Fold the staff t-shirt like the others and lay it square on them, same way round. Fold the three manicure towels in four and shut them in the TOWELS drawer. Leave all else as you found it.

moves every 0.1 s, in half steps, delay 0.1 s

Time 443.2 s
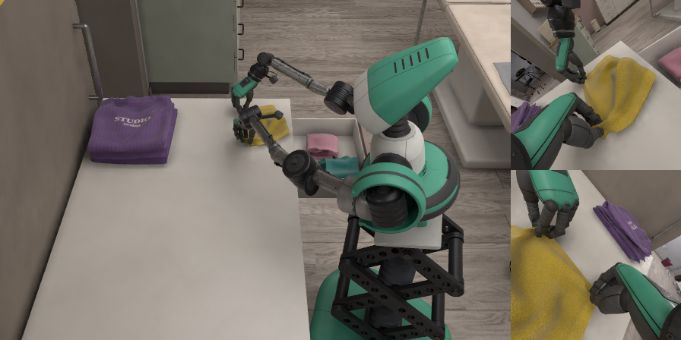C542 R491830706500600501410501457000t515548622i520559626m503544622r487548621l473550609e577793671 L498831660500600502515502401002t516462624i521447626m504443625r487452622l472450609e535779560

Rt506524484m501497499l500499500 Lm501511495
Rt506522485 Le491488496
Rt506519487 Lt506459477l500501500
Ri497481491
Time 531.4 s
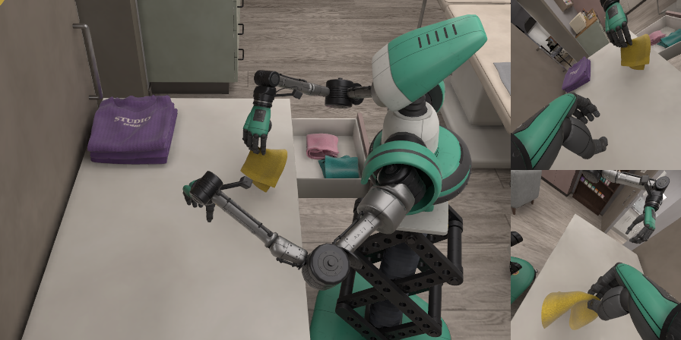C542 R506789595501600499473499404003t514533625i522552626m503551627r487547622l472549609e573779657 L469780520499600503525503403040t515481624i521426625m504425625r488425621l473424610e540761456

R446500458502504501500
R454500464502504501500
R466498472500504502500
R480498485
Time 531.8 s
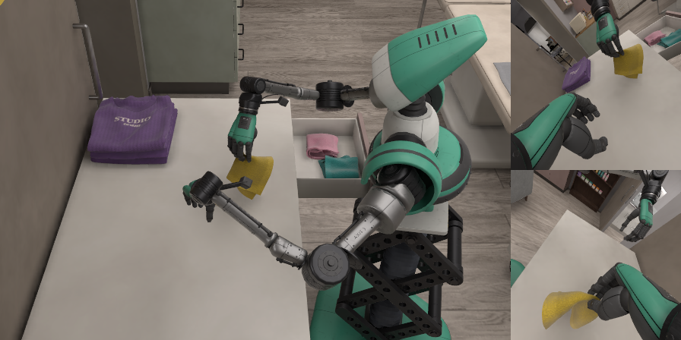C542 R495789587500600500471500404003t514533625i522552626m503551627r487547622l472549609e564776649 L468780520499600503525503403040t515481624i521426625m504425625r488425621l473424610e540761456

hold
R500500500500500500500
hold
hold
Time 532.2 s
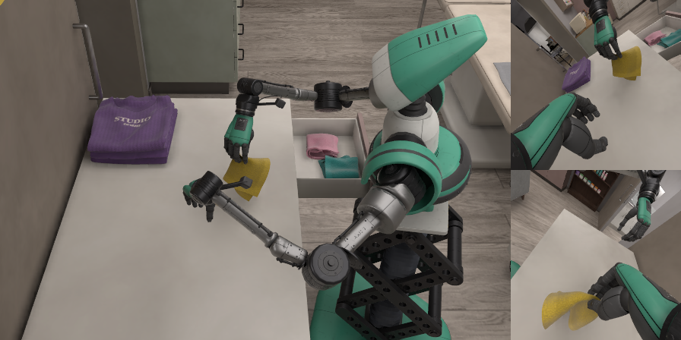C542 R493789585500600500470500405003t514533625i522552626m503551627r487547622l472549609e562775646 L469780520499600503525503403040t515481624i521426625m504425625r488425621l473424610e540761456

hold
hold
hold
hold
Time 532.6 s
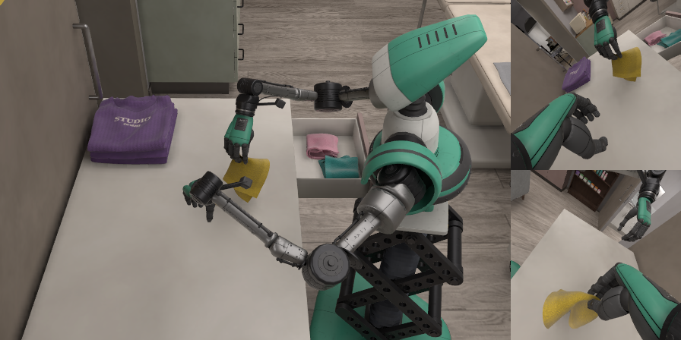C542 R493789585500600500470500405003t514533625i522552626m503551627r487547622l472549609e562775646 L469780520499600503525503403040t515481624i521426625m504425625r488425621l473424610e540761456

hold
hold
hold
hold
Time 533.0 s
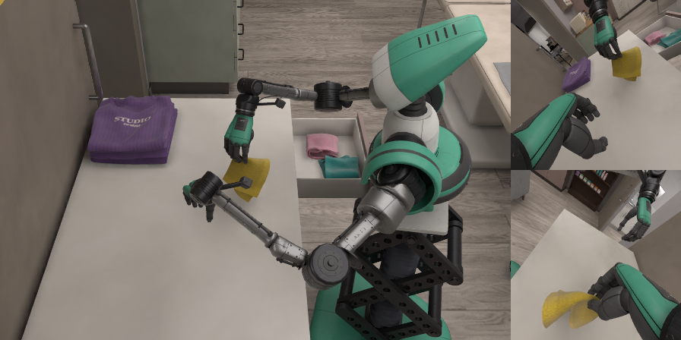C542 R493789585500600500470500405003t514533625i522552626m503551627r487547622l472549609e562775646 L469780520499600503525503403040t515481624i521426625m504425625r488425621l473424610e540761456

hold
hold
R500498500
hold
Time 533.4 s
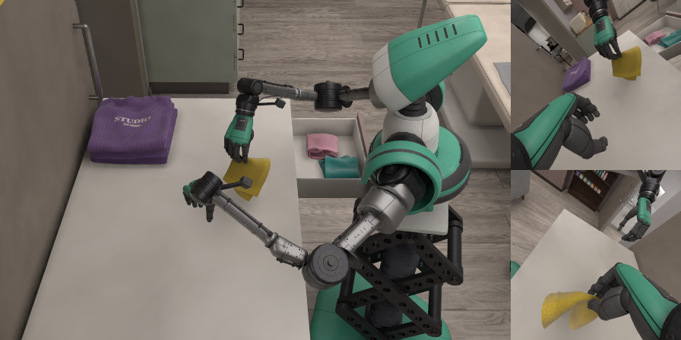C542 R493789585500600500470500405003t514533625i522552626m503551627r487547622l472549609e562775646 L469780520499600503525503403040t515481624i521426625m504425625r488425621l473424610e540761456

hold
hold
hold
hold
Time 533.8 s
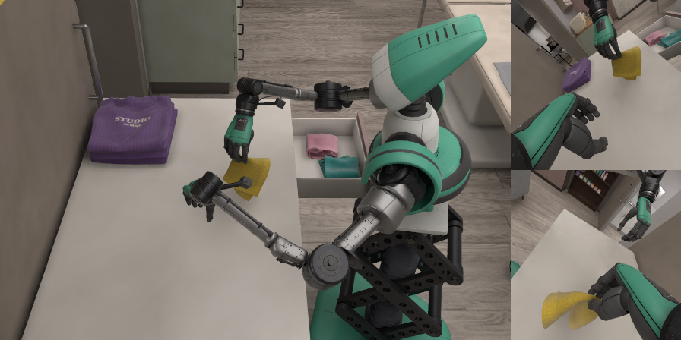C542 R493789585500600500470500405003t514533625i522552626m503551627r487547622l472549609e562775646 L469780520499600503525503403040t515481624i521426625m504425625r488425621l473424610e540761456

hold
hold
R500498500500502500500 Lt500501500i500499500m500499500r500499500l500498500
R498494500500508500500 L500500502504496499500t500503500i500498500m500498500r500498500l500497500
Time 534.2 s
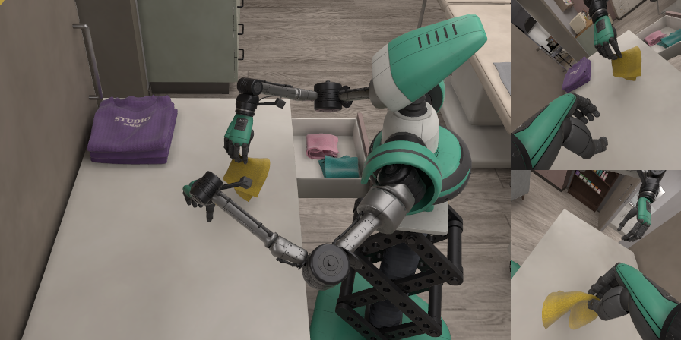C542 R493789585500600500470500405003t514533625i522552626m503551627r487547622l472549609e562775646 L469780520499600503525503403040t515481624i521426625m504425625r488425621l473424610e540761456

R496490501500514500500 L501500506510490498500
R494486501498522500500 L502500508513482495500
R494480500499528502500 L504502509516478492500i500499500
R492480500500532502500 L505502511518476491500
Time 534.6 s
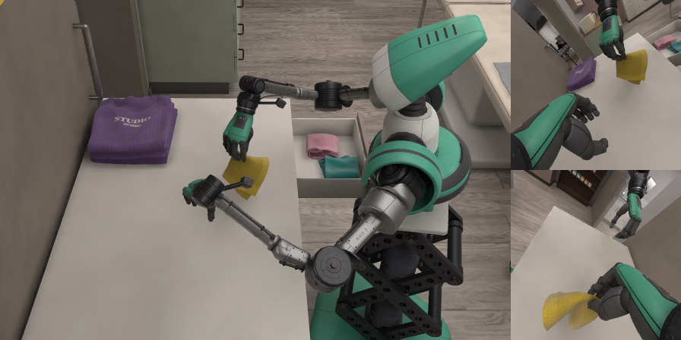C542 R492787586500600499458499409003t513533625i522552626m502551627r487548622l472549609e563775647 L469780522502599511534509406045t515483624i521424625m504424625r488423621l473421610e542761454

R492480500500532502500 L505502513520474491500
R492480500498532500500 L503502514521474493500
R492480500498532500500 L505502513519476493500
R492480500499532502500i496474487 L507504513518476491500
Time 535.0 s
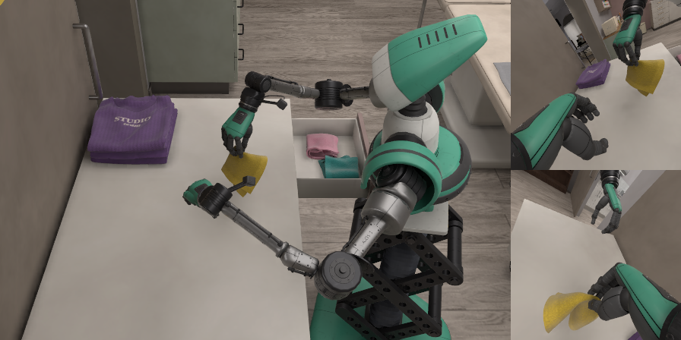C542 R490783585499600499438498422003t512533625i522552626m502552627r487548622l472549609e563775648 L470781525505597526552520417045t515483624i521423625m504424625r488423621l473421610e547762450

R492482500500532502500 L507504513518474491500
R492484500500532500500 L508504515519474493500
R491484498498532500500 L506502515521476493500
R491484498499532502500 L508504515520476491500
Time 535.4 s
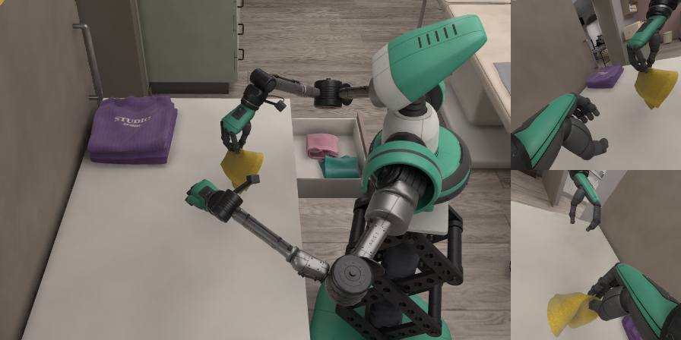C542 R488779586498600499421498439003t511533625i522551626m502552627r487549622l472549609e562774648 L472782529504592540568527431045t515483624i521423625m504424625r488423621l473421610e552760446

R492484500500532502500 L508506515518476491500
R492484500500532500500 L508504515519476493500
R491484498498532500500 L508504516518476491500
R493486498500532502500 L510506516520476489500
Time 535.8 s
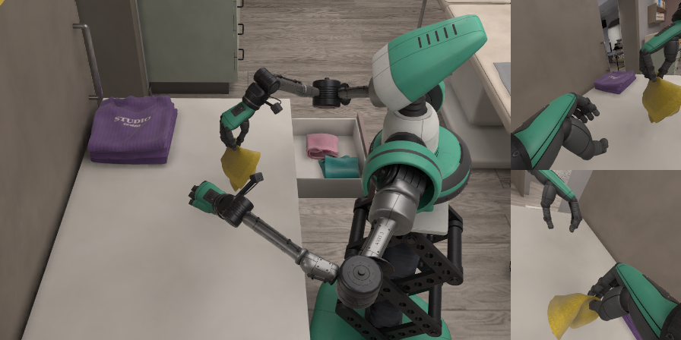C542 R486776585497600498409497459003t510533624i521550626m502552628r487549622l472549609e561772647 L473782532502585553580530449045t515483624i521423625m504424625r488423621l473421610e557757443

R494486500500532502500 L510506516522478488500
R492486500500530502500 L510506516521480486500
R492486500500530502500 L511506518521480486500
R492488500500532502500 L511506518521480484500
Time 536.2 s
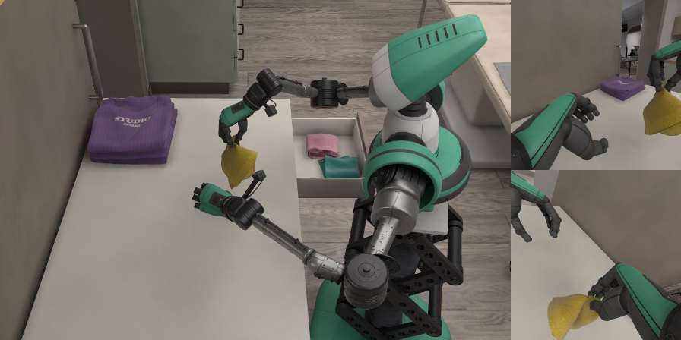C542 R484773585495600499402495481003t509533624i521550625m502552628r487549623l472549609e559771644 L475783536500576565590528467045t515483624i521423625m504424625r488423621l473421610e560754440

R493488498500532502500e486482487 L513506517521480484500
R493488498500530502500e486470493 L515506517521480486500
R491488498500530502500e486464495 L515508519521480486500
R492488500500530502500e484462496 L515508519521480484500
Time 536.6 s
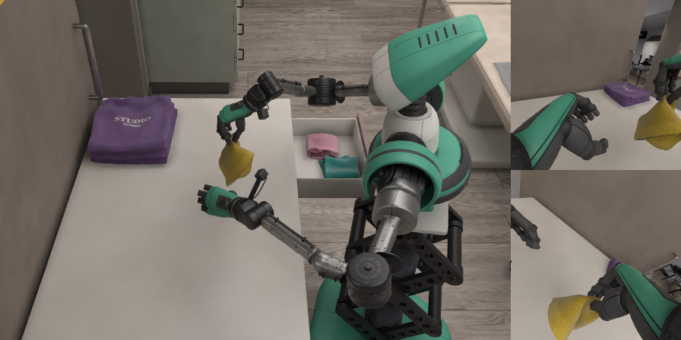C542 R482771585494600501400494505002t508533624i521549625m502553628r487550623l472549609e556767641 L478785540497565576596522485045t515483624i521423625m504424625r488423621l473421610e561752440

R491488498500530502500e484460494 L518508520521482484500
R492490500500532500500m503482490r502492496e485460491 L518510520523482484500
R491488498500532502500t513545477e487458489 L518508520523480484500
R494490500500532502500e488460486 L520508520521480484500
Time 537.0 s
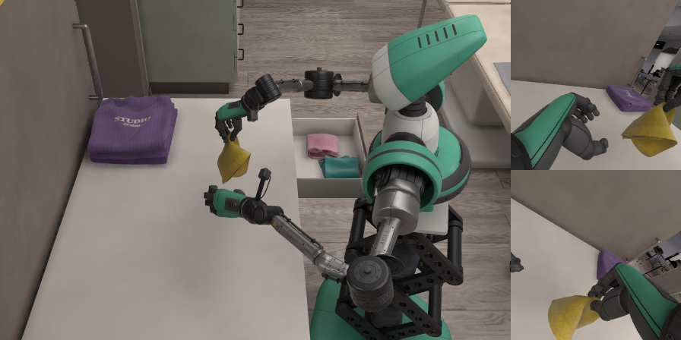C542 R480769585494600502404493528002t507534624i521549625m503553628r487549622l472549609e553758640 L481786545492553585599512502045t515483624i521423625m504424625r488423621l473421610e563754439

R493490498500530502500e488460485 L520508522521480484500e515558509
R493492498500530502500e489460482 L518508522521480486500e518568514
R492494500500530502500e491464480 L518510520521480486500
R494492500500524502500e494472483 L515506517517484487500
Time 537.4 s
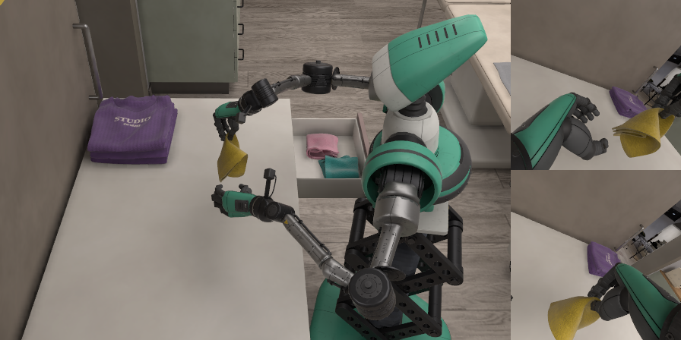C542 R478767585493600504413492549002t507534624i521548625m504553628r487548622l472549609e550750637 L485787550484540590598499518045t515483624i521423625m504424625r488423621l473421610e566766441

R496494499500518500500e494478485 L513504511512488491500
R498496500500510500500 L508502506
L503500503501498498500
hold
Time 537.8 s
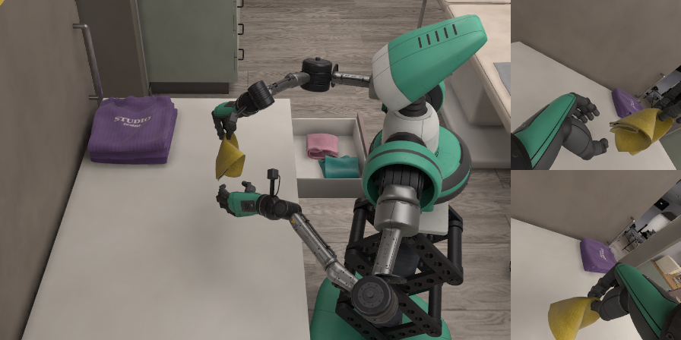C542 R478766585493600505419491558002t506534624i521548625m504553628r487548622l472549609e549745634 L487788552480535591597492525045t515483624i521423625m504424625r488423621l473421610e569776445

R500500500
hold
hold
L500500500
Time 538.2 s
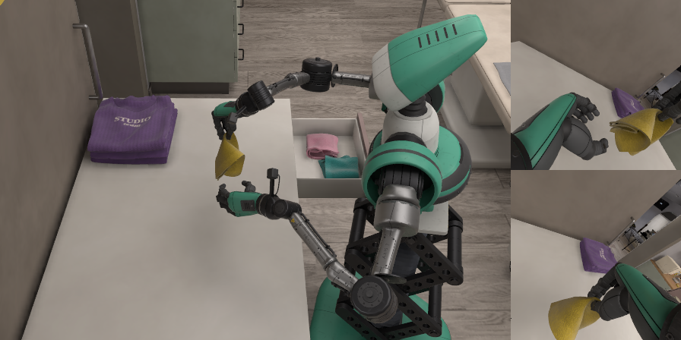C542 R477766585493600505419491558002t506534624i521548625m504553628r487548622l472549609e549745634 L487788552480535591597492525045t515483624i521423625m504424625r488423621l473421610e569776445

hold
hold
hold
hold
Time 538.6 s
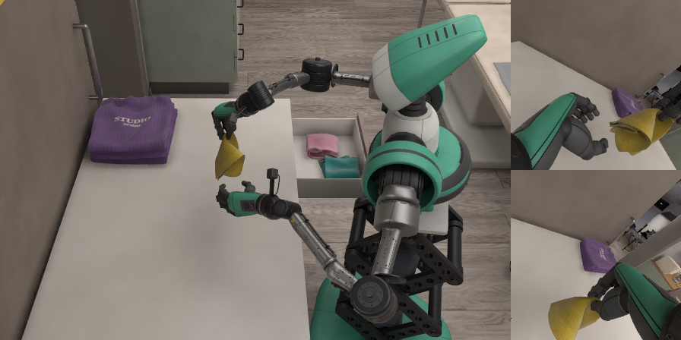C542 R477766585493600505419491558002t506534624i521548625m504553628r487548622l472549609e549745634 L486788552480535591597492525045t515483624i521423625m504424625r488423621l473421610e569776445

hold
hold
L508502506500496502500
L514502515500490502500
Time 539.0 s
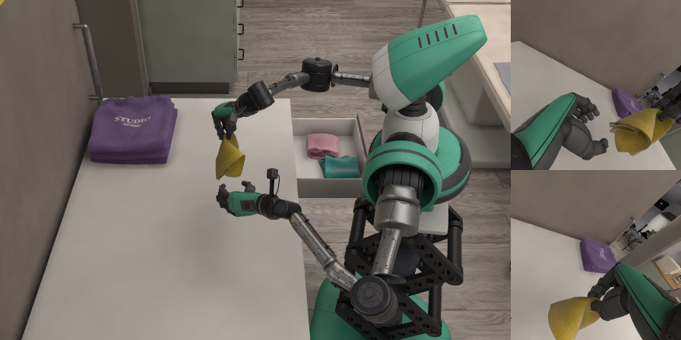C542 R477766585493600505419491558002t506534624i521548625m504553628r487548622l472549609e549745634 L487788552479535591597492525045t515483624i521423625m504424625r488423621l473421610e569776445

L522504523500482502500
L526504530499476504500
L527506532500474506500
L525506533501476504500
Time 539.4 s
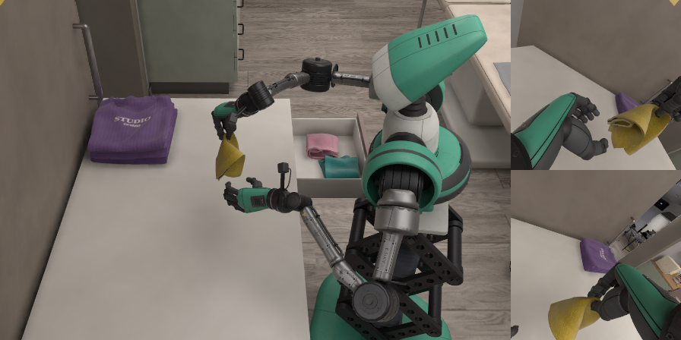C542 R477766585493600505419491558002t506534624i521548625m504553628r487548622l472549609e549745634 L491788557466534588592495538045t515483624i521423625m504424625r488423621l473421610e573790453

L523508531501476504500e522564571
L521508532499474504500e522556571
L518508530499474504500
L518508529501476506500
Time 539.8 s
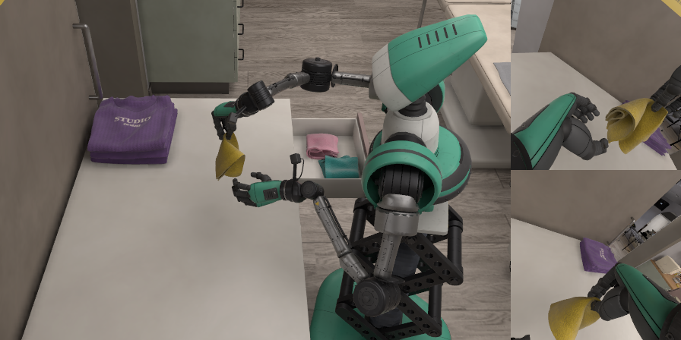C542 R477766585493600505419491558002t506534624i521548625m504553628r487548622l472549609e549745633 L495790563449532580584497555045t515483624i521423625m504424625r488423621l473421610e578804468

L517510527501476506500
L515510525499476504500
L510510522499478504500
L506508523501482504500
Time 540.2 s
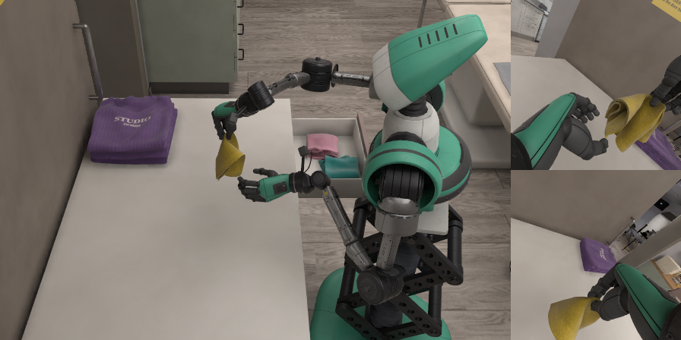C542 R477766585493600505419491558002t506534624i521548625m504553628r487548622l472549609e549745633 L497791568434530569572500569045t515483624i521423625m504424625r488423621l473421610e584812483

L496510524500490502500
L484512527e483506529
L470512528e472504528
L460512531e471502530
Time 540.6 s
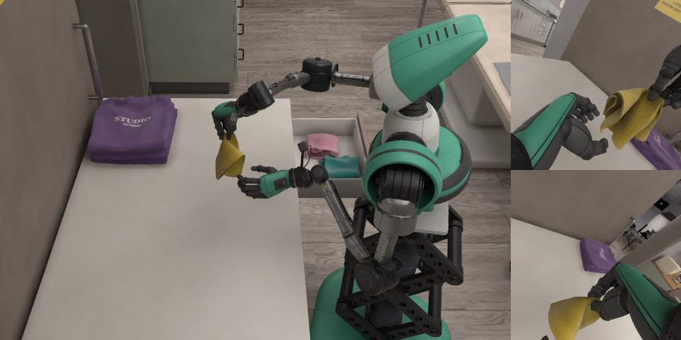C542 R478766585493600505419491558002t506534624i521548625m504553628r487548622l472549609e549745634 L495794573429529565568501574045t515483624i521423625m504424625r488423621l473421610e584815492

L463512526e476500527
L473508517e482500519
L487504507
hold
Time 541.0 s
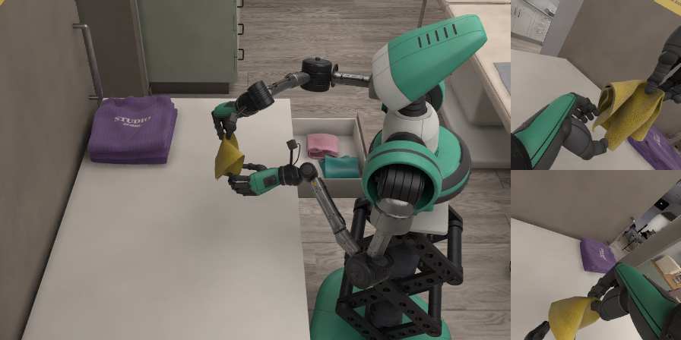C542 R477767585493600505419491558002t506534624i521548625m504553628r487548622l472549609e549745634 L488796578430529565568501574045t515483624i521423625m504424625r488423621l473421610e579815498

hold
hold
L500500500
hold
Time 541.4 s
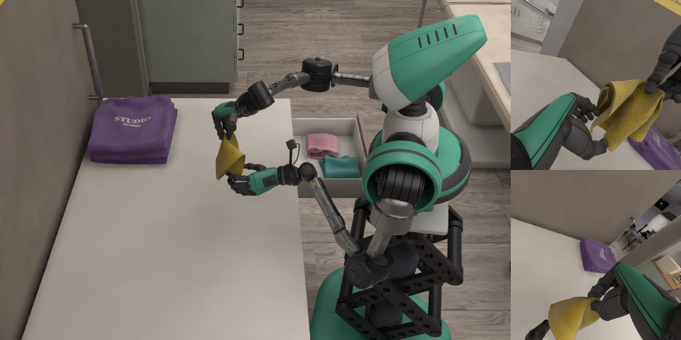C542 R477766585493600505419491558002t506534624i521548625m504553628r487548622l472549609e549745634 L488796578430529565568500573045t515483624i521423625m504424625r488423621l473421610e578815498

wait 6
Lt500499500i500501500r500501500l500499500
Lt500495500i500505500m500504500r500505500l500503500
hold
Lt500496500i500505500m500504500r500505500
Lt500497500i500505500m500504500r500504500l500503500
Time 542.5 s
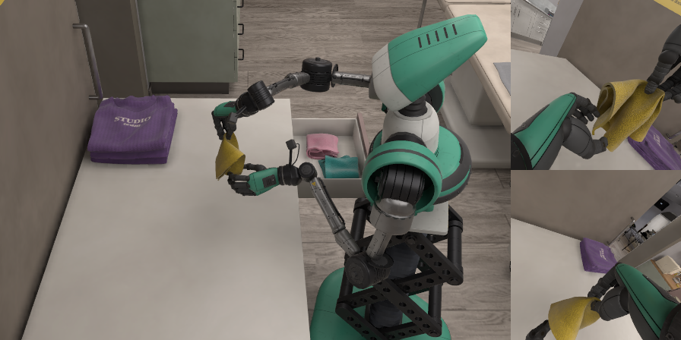C542 R477766585493600505419491558002t506534624i521548625m504553628r487548622l472549609e549745634 L488796578430529565568500573038t515480624i521427625m504426625r488427621l472423610e578815498

Lt500497500i500505500m500504500r500504500l500503500
Lt500497500i500505500m500504500r500504500l500503500
Lt499497500i500505500m500504500r500504500l500504500
Lt499497500i500505500m500504500r500504500
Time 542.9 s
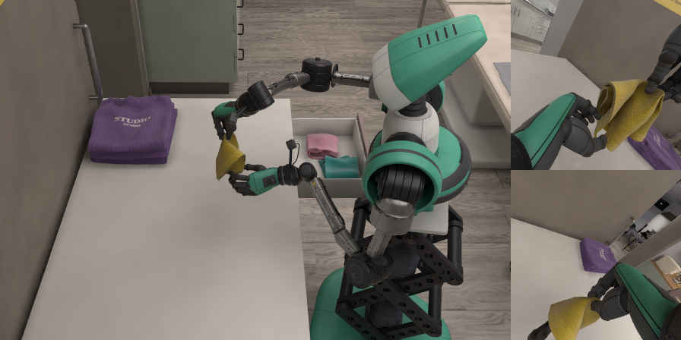C542 R477766585493600505419491558002t506534624i521548625m504553628r487548622l472549609e549745634 L488796578430529565568500573030t516477624i521433625m504431625r488432621l472426610e578815498

Lt500497500i500505500m500504500r500504500l500504500
Lt500496500i500505500m500504500r500504500l500505500
Lt500496500i500506500m500504500r500504500l500505499
Lt500496500i500506500m500504500r500504500l500506499
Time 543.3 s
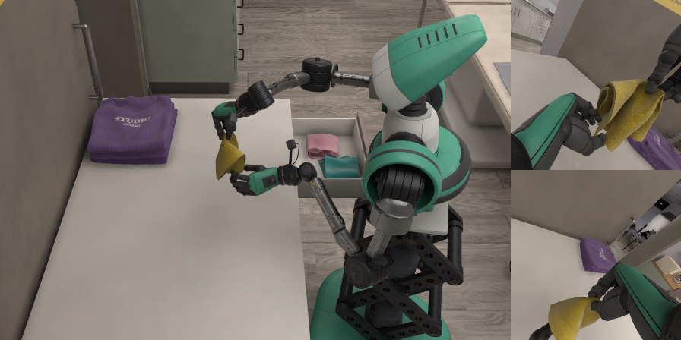C542 R477766585493600505419491558002t506534624i521548625m504553628r487548622l472549609e549745634 L488796578430529565568500573020t515473624i521439626m504436625r488437621l472431610e578815498

Lt500496500i500506499m500504500r500504500l500506500
Lt500496500i500506499m500504500r500504500
Lt500496500i500505500m500504500r500504500l500505500
Lt500496500i500504500m500504500r500504500l500506500
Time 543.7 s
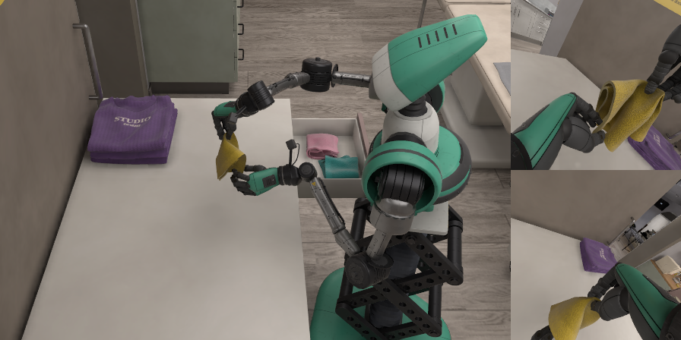C542 R477766585493600505419491558002t506534624i521548625m504553628r487548622l472549609e549745634 L488796578430529565568500573009t515468624i521446625m504441625r488442621l472438609e578815498

Lt500496500i500505499m500505500r500504500l500506500
Lt500495500i500505499m500505500r500505500l500505500
Lt500494500m500505500r500505500l501506500
Lt500493500m500505500r500505500l501506500
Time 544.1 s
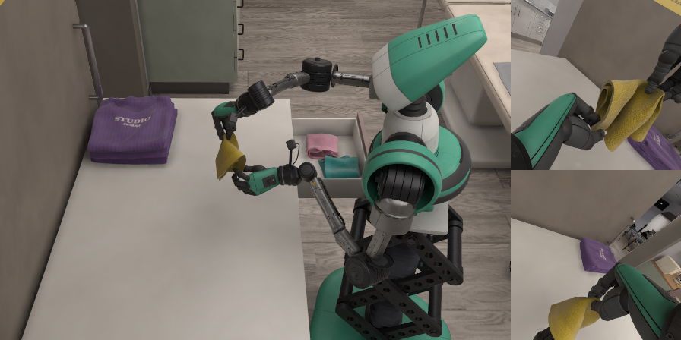C542 R477766585493600505419491558002t506534624i521548625m504553628r487548622l472549609e549745634 L488796578430529565568500573003t515466625i521449626m504447625r488447621l472445609e578815498

Lt500497499m500505500r500504500
Lt501485495i499509497m501504498
Lt503469487i498518492m501508495
Lt505456477i496524488m501511493
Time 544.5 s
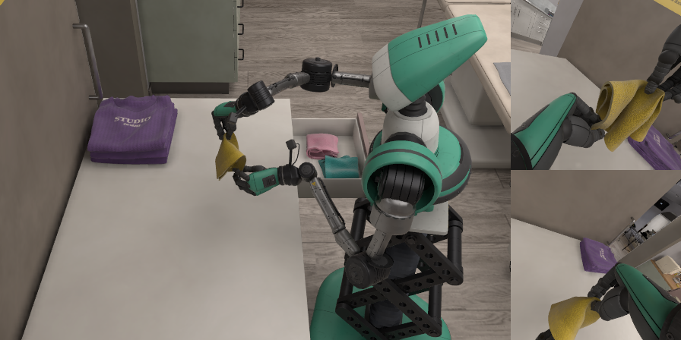C542 R477766585493600505419491558002t506534624i521548625m504553628r487548622l472549609e549745634 L488796578430529565568500573000t515465625i522449626m504450626r488452622l473451609e578815498

Lt506455475i497526487
hold
hold
Lm501512493
hold
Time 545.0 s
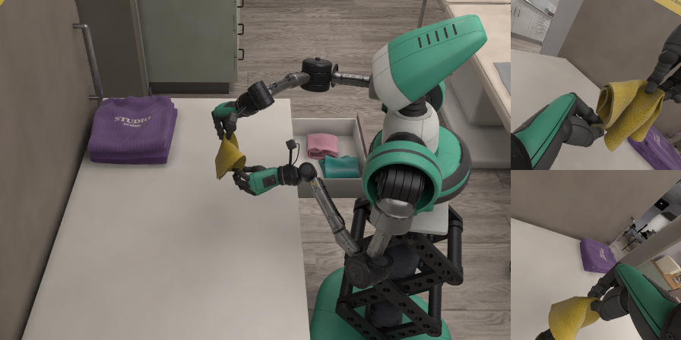C542 R477766585493600505419491558002t506534624i521548625m504553628r487548622l472549609e549745634 L488796578430529565568500573000t515463625i522449626m505450625r488453622l473451609e578815498

hold
Lt506456475m503511494
Rt513542479i497480490m502484491r501496497l500502500
Rt511525490i499498498m500498496r500508500l498509502
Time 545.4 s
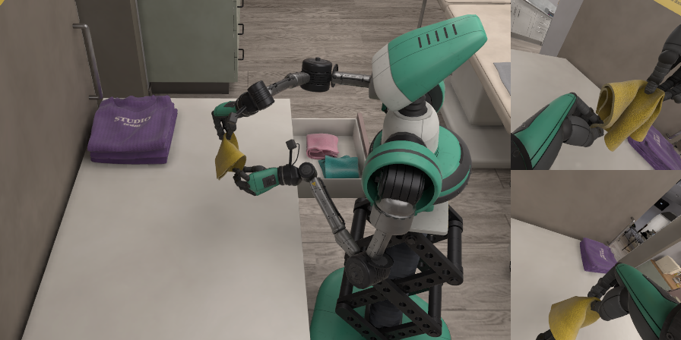C542 R477766585493600505419491558002t506534624i521548625m504553628r487548622l472549609e549745634 L488796578430529565568500573000t515462625i522449626m503451625r488453621l473451609e578815498

Rt509497499i500519501m501519500r499522501l498525501 Lt506457475m499512493
Rt509480501i500527501m502525498r500526501l500527500
Rt508475501i499524499m502522498r501518499
Ri499518498r501510499l501510499
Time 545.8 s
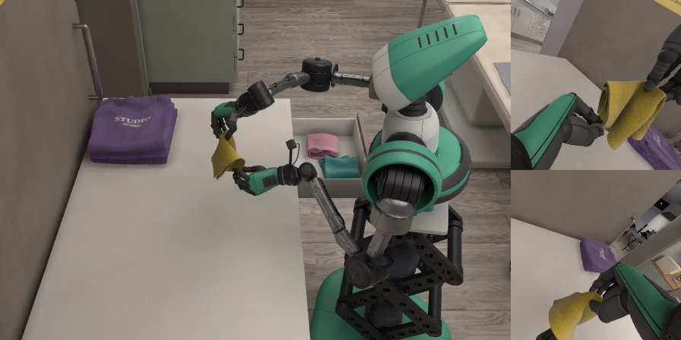C542 R477766585493600505419491558021t513530624i521564626m503569627r487567623l470571611e549745634 L488796578430529565568500573000t515462625i522449626m506451625r488453621l473451609e578815498

Rt501494500i500507499m501503499r500507499l501505499
Rt499500500
Ri500499501
hold
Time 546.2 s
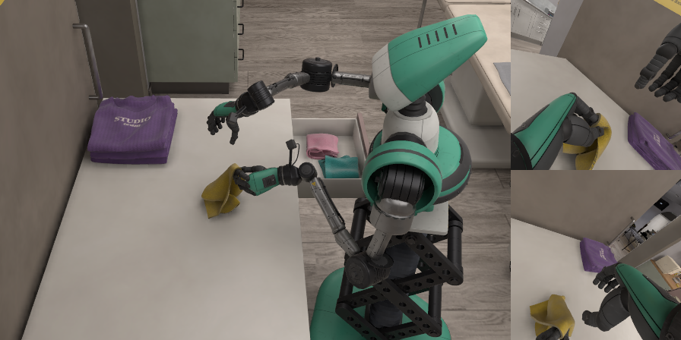C542 R477766585493600505419491558052t516513624i521580625m504580625r487579622l472581609e549745633 L488796578430529565568500573000t515462625i522449626m506451625r488453621l473451609e578815498

Rt500501500i500499500
hold
hold
hold
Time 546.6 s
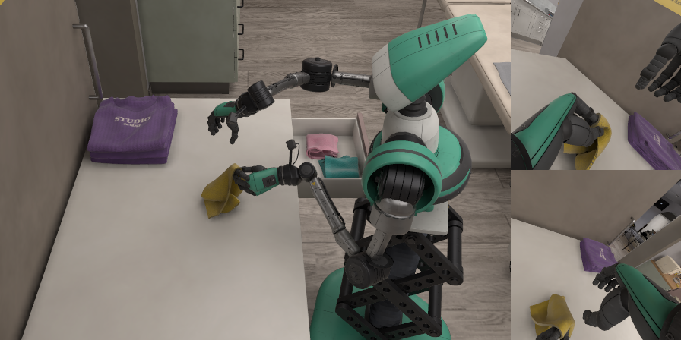C542 R477766585493600505419491558050t515514624i521579625m504579625r487580621l472581609e549745633 L488796578430529565568500573000t515462625i522449626m506451625r488453621l473451609e578815498

R500498502 L500498500498500500500
R501494504499498502500e503492512 L501498498494504501500
R504492507495496503500e505488519 L501496496486508502500
R505488513493496504500e509490529 L500490494478512504500
R509488518491494506500e514494538 L498486490474514505500
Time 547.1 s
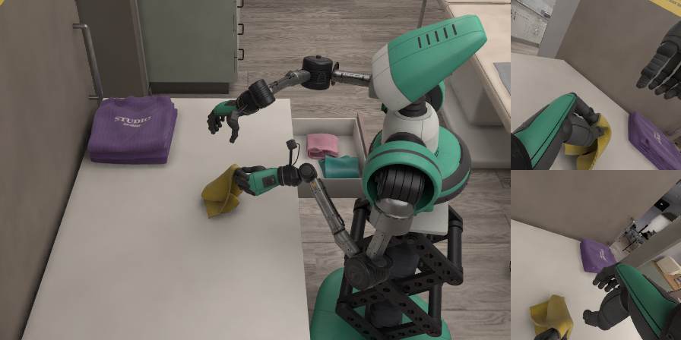C542 R478766586492600504418491557050t515514624i521579625m504579625r487580621l472581609e549744636 L488796578431532565570505571000t515462625i522449626m506451625r488453621l473451609e577815496

R510492522490492509500 L497486488472516505500
R514498530490492509500 L499482488472516505500
R518500537488490509500 L498480486472514503500
R524502544486490510500 L498474484474514503500
